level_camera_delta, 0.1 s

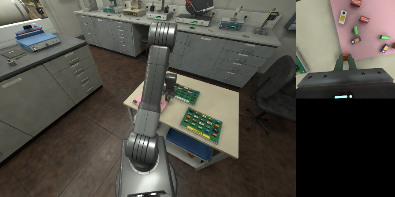R 164 693 599, 0 100 0, -78 0 63, 15. Base. Camera 737, 0 75 66, 100 0 0

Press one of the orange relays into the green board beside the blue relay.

R505483502500504500485 B500500500
